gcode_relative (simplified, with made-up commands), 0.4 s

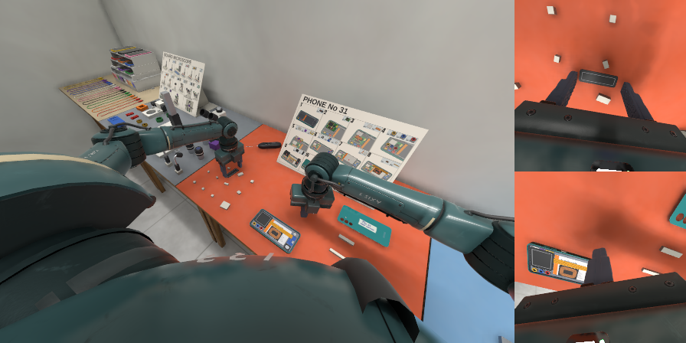R 420 39 60, 1 0 -100, 39 -92 0, 0. L 502 375 20, 0 0 -100, 96 -29 0, 72. Base. Head 28 47. Camera 100 38 559, 60 32 -73, 47 -88 0

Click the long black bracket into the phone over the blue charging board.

T1 G91 G1 X28.6 Y-58.9 Z4.0 A0.1 B0.4 C16.7 S0.0
